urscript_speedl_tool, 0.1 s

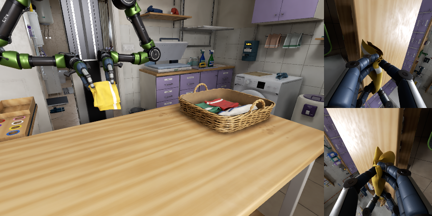R -356 207 833, 56 71 -43, -34 67 66, 0, tips 0 -8 146, 12 6 147, -12 7 148. L -269 198 887, 28 74 -61, 35 -67 -66, 0, tips 0 8 146, 12 -6 148, -12 -7 148. Base. Camera 1263, 0 36 93, 100 0 0

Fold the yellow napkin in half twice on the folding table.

speedl(in_tool([0.007, 0.079, 0.007, 0.00, 0.00, 0.00]), a=5) # right
rq_move(255) # right
set_thumb([0.000, 0.000, 0.000]) # right
set_index([0.000, 0.000, 0.000]) # right
set_middle([0.000, 0.000, 0.000]) # right
speedl(in_tool([0.001, -0.082, 0.000, 0.00, 0.00, 0.00]), a=5) # left
rq_move(255) # left
set_thumb([0.000, 0.000, 0.000]) # left
set_index([0.000, 0.000, 0.000]) # left
set_middle([0.000, 0.000, 0.000]) # left
set_base([0.000, 0.000, 0.00])
